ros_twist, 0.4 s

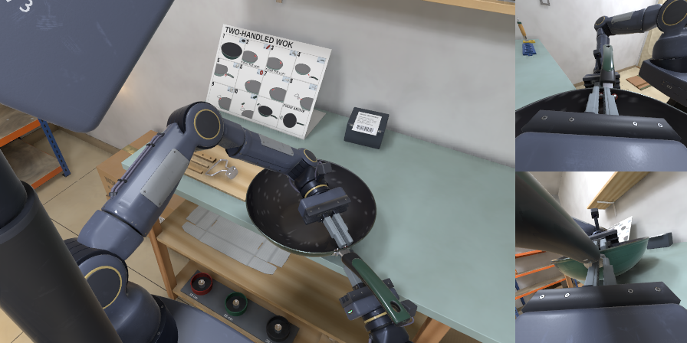R 441 -138 65, 59 76 27, 81 -57 -15, 7. L 458 -118 91, -58 -79 -21, -80 60 -3, 8. Base. Camera -65 -205 746, 64 38 -67, 52 -86 0

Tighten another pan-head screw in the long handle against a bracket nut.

right_twist: {linear: {x: 0.000, y: 0.000, z: 0.000}, angular: {x: 0.00, y: 0.00, z: 0.00}}
right_gripper: {position: 0.005}
left_twist: {linear: {x: -0.005, y: 0.001, z: 0.005}, angular: {x: -0.28, y: -0.38, z: -0.21}}
left_gripper: {position: 0.006}
cmd_vel: {linear: {x: 0.000, y: 0.000}, angular: {z: 0.000}}
